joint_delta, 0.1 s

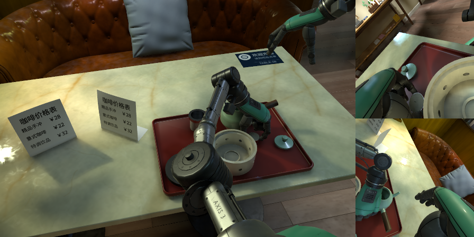R joints 96 46 -52 90 81 -85 4, 610 -179 259, -2 1 -100, 81 58 -1, 96, tips 15 -12 123, 21 106 124, 4 106 125, -13 107 122, -28 104 102. L joints 85 2 -66 47 97 -88 -81, 558 -66 25, -2 1 -100, 53 85 0, 20, tips 15 -22 125, 15 -71 125, 6 -44 74, -10 -40 66, -21 -39 59. Torso joints 149. Base. Camera 76 341 651, 70 -23 -67, -35 -94 -4

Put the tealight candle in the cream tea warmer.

L500500500500500500500484t500488497i501512497m500500497r500500497l501500497 B500500500
